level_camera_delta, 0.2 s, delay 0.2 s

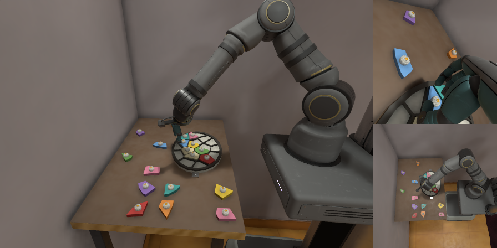R -40 388 615, 1 100 0, -26 0 97, 16, tips 14 19 91, 14 60 92, 5 36 62. Base. Camera 1289, -1 47 88, 100 1 0

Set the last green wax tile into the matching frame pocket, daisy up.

R395500475500476501499t500500500i500500500m500500500 B500500500
